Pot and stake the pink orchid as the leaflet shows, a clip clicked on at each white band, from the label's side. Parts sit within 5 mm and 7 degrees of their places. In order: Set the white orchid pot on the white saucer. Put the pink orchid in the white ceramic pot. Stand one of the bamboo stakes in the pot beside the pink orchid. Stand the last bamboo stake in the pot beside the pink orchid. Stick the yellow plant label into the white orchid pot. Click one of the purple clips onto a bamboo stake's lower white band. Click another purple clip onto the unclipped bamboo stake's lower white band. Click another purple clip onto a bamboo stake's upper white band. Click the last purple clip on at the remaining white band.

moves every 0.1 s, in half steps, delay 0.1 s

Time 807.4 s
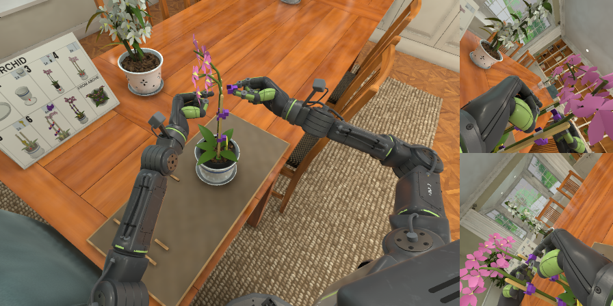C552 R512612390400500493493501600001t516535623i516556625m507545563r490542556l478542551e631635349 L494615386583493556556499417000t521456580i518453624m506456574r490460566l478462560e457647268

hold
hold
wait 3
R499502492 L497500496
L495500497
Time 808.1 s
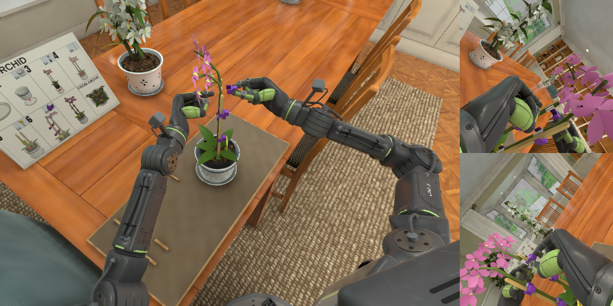C552 R512612390400500493493501600001t516535623i516556625m507545563r490542556l478542551e631636349 L494615386583493556556499417000t521456580i518453624m506456574r490460566l478462560e457647268

hold
hold
hold
R492502499508504509500 L509500494
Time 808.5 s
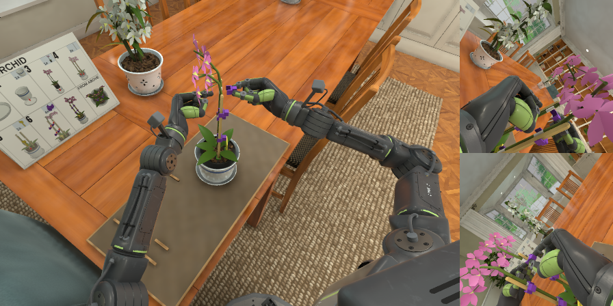C552 R512612389400500493493501600001t516535623i516556625m507545563r490542556l478542551e631636349 L494615386583493556556499417000t521456580i518453624m506456574r490460566l478462560e457647268

R484502501513506514500 L517500493
R482504499508504511500 L513502494
R483502495
R483500495
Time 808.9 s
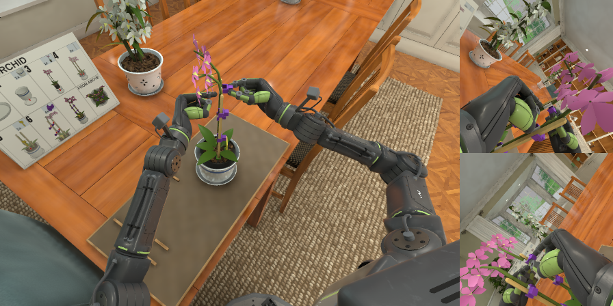C552 R509613390400494495495495600001t516535623i516556625m507545563r490542556l478542551e626643349 L496615385583493556556499417000t521456580i518453624m506456574r490460566l478462560e457648268

R485500495 L502500498
R491502495 L508500499
R493502497 L514502500
R493502497 L518502501
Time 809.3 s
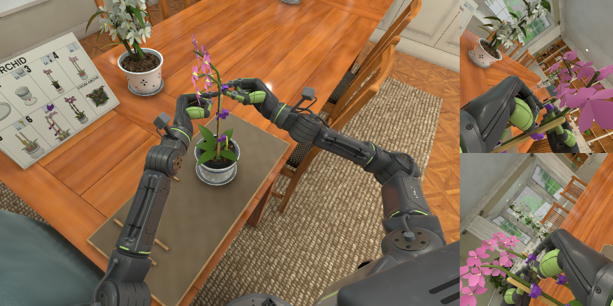C552 R506613389400494495496495600001t516535623i516556624m507545563r490542556l478542551e623645350 L497615386583493556556499417000t521456580i518453624m506456574r490460566l478462560e458648268

R491502495 L523502502i499499500
R489502494 L525502504
R486500492 L529502503i499499500
L529502503
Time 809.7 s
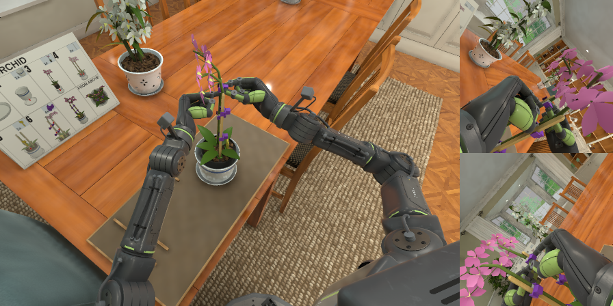C552 R506613390400494496496495600000t516536623i516557625m507545563r490542556l478542551e623645350 L498615386582493557557499418000t521456580i517452624m506456574r490460566l478462560e459649269

Rt502522491r500501500 L527502501
R490500488 L513502496
R494500487 L499502492
R498500490 L488500492
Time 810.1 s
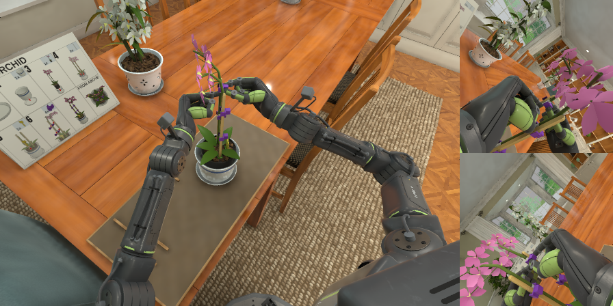C552 R506613390400494496496495600000t516536623i516557625m507545563r490543556l478542551e623645350 L498615386582493556556499417000t521456580i517453624m506456574r490460566l478462560e459650269

R501502496 L481500493e481474497
R504502497 L475500494i499497501
L477500496i500498501
L483500495
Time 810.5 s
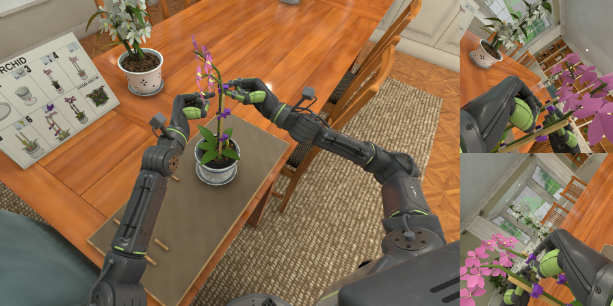C552 R506613390400494495495495600000t516536623i516557625m507545563r490543556l478542551e623645350 L494615385583493556556499417000t521456580i517453624m506456574r490460566l478462560e456647267

L487500496
hold
L497500496i500501500
hold
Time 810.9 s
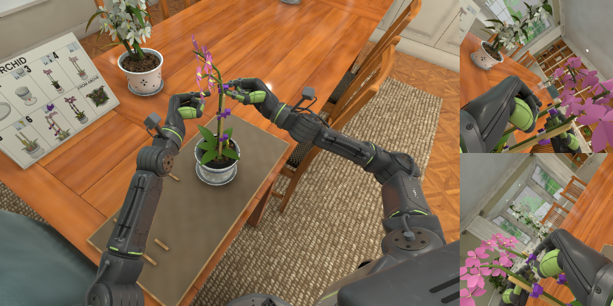C552 R506613390400494495495495600000t516536623i516557625m507545563r490543556l478542551e623645350 L492615385583493556556499417000t521456580i517452625m506456574r490460566l478462560e455646267

hold
hold
Rt501511497i502488496
Rt499500500i500499500
Rt500498500i500502500
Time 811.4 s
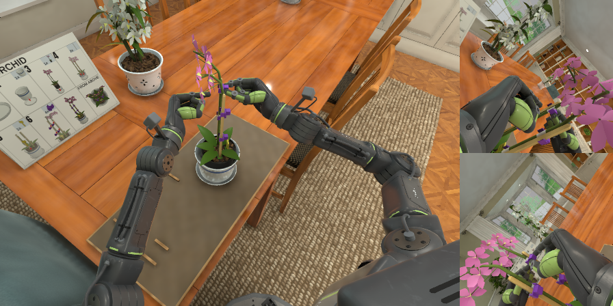C552 R506613390400494495495495600001t516535623i516557625m507545563r490543556l478542551e623645350 L492615385583493556556499417000t521456580i518453624m506456574r490460566l478462560e455646267

Rt500496500i499504500
Rt500493500i499507500m500500502r500499502l500499501
Rt500493501i499508500m500497504r500500504l501497503
Ri500505500m500499505r500499504l500499504
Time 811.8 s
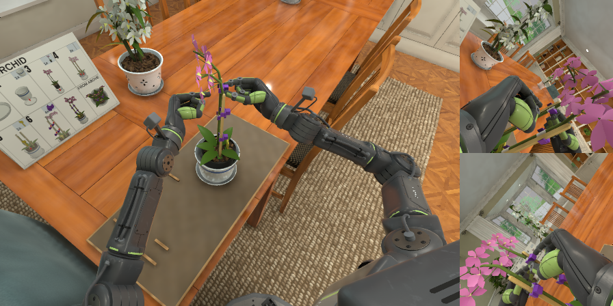C552 R506613389400494495495495600009t516530624i515563625m507545564r490543557l478541551e623645350 L492615385583493556556499417000t521456580i518453624m506456574r490460566l478462560e455646267

Ri500502500m499499508r500497504l501499503
R508502497r500498504l501499506 L490502492
R520502497m500500505r500499505 L472504479
R538504497t500501500 L449506464
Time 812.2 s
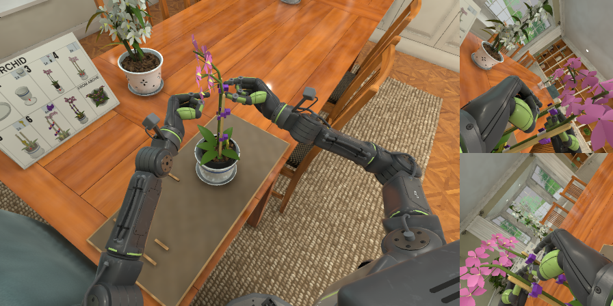C552 R507613390400494495496495600014t515526624i515567625m506543572r490540563l479539557e624645350 L491615384583493556556499417000t521456580i518453624m506456574r490460566l478462560e455646266

R555506500m500500502e551480479 L432506451
R567506502r500500501e558484470 L434506451
R571508502e561482465 L451504462
R561506499e551480469 L474502480
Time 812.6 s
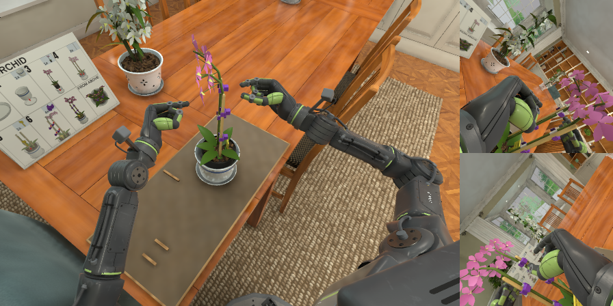C552 R519613390400494495496495600013t516527624i515567625m506543574r490540566l479539559e634643344 L478616375583493556556499417000t521456580i518453624m506456574r490460566l478462560e448649258

R545506500 L488504492
R524504500
hold
hold
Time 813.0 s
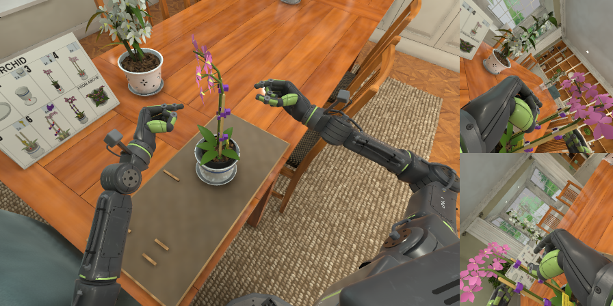C552 R527614390400494495495495600013t516527624i515567625m506543574r490540566l479539559e642641339 L475616374583493556556499417000t521456580i518453624m506456574r490460566l478462560e447650255

L499500496
hold
hold
hold
R501502496t499498500i500502501m500500501
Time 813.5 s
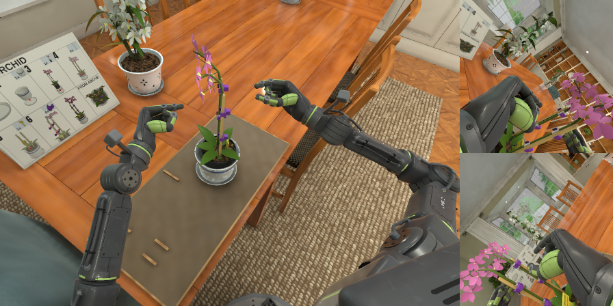C552 R527614390400494495495495600013t516527624i515567625m506543574r490540566l479539559e642641339 L475616374583493556556499417000t521456580i518453624m506456574r490460566l478462560e447650255

Rt499490502i500511502m499501510
Rt499477502i503523502m498514534
Rt500468499i506531499m499543547
Rt501471497i506524498m499557539
Ri506516497m502548517
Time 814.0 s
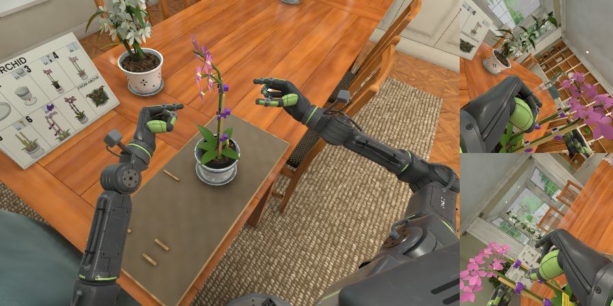C552 R527614390400494495495495600052t514506626i518590628m505556608r490540566l479539559e642641339 L475616374583493556556499417000t521456580i518453624m506456574r490460566l478462560e447650255

Rm502523502
Rm501510499
hold
Ri500499500m500499500
